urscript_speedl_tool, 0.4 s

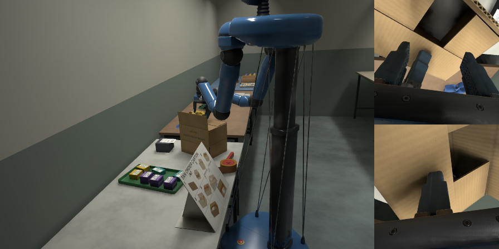R 93 612 2006, -45 84 -30, -58 -53 -61, 0. L 63 526 1934, -7 97 22, -95 -13 28, 75. Base. Camera 850, -2 30 95, 100 7 0

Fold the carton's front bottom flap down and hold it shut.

speedl(in_tool([0.000, 0.000, 0.000, 0.00, 0.00, 0.00]), a=5) # right
rq_move(255) # right
speedl(in_tool([0.032, -0.017, -0.080, -0.24, -0.19, -1.12]), a=5) # left
rq_move(52) # left
set_base([0.000, 0.000, 0.000])
